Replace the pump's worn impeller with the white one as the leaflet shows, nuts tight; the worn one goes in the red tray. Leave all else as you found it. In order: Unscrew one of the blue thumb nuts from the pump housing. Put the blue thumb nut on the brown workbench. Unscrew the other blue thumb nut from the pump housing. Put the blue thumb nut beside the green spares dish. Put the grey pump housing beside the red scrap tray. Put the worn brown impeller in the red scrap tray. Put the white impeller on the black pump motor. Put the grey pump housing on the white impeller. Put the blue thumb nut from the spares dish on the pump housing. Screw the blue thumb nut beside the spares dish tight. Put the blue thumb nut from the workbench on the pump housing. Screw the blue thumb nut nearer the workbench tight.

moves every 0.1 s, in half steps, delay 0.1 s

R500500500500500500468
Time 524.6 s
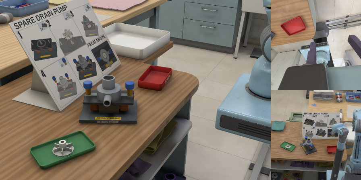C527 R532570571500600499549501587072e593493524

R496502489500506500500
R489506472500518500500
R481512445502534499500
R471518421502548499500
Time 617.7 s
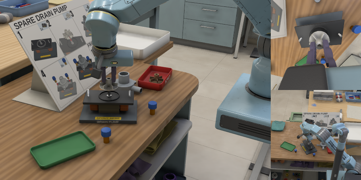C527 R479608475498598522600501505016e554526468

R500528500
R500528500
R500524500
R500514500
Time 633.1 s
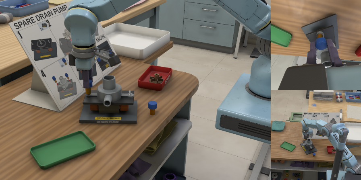C527 R465611472501600499526501597025e539531490

R488504508501606502500
R490504509501606502500
R491504511501606502500
R493504513501606502500
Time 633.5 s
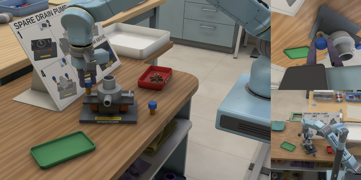C527 R463611473500600499587500549025e539533484

R496504514503606503500
R500504513503606503500
R502504514501608504500
R504504513501606504500
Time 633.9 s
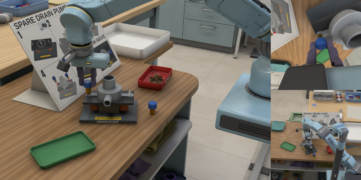C527 R462611475501600500596499472025e540535479

R508504512501606504500
R507504510501598504500
R506504506503562503500
hold
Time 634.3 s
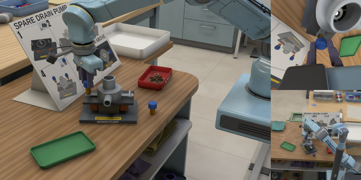C527 R464611477500600499552499415025e541537473

R501504502503504501500
hold
hold
R501504502503500501513
hold
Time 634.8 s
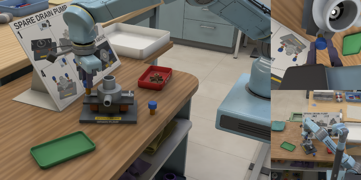C527 R464611477500600499549499413024e542537472

hold
hold
R497498499502476499500
R489496497501432497500
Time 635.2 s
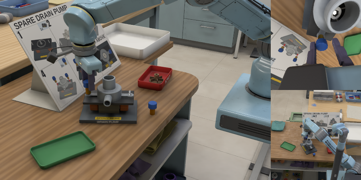C527 R464612477499600500549500413038e542537472

R486496494499400498500
R489500491499392498500
R493500485500392500500
R495500485500392500500
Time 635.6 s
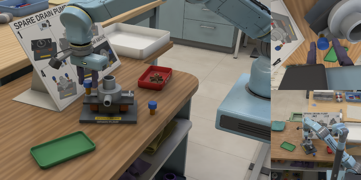C527 R462611476500600500592500461038e539536478

R500500485501390497500
R503500484501392497500
R508500485499392498500
R511500488500392500500
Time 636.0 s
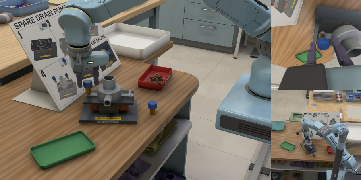C527 R461611473500600500591500541038e538535483

R512500490500392500500
R514500491499390498500
R516500497501390497500
R517500501502390499500
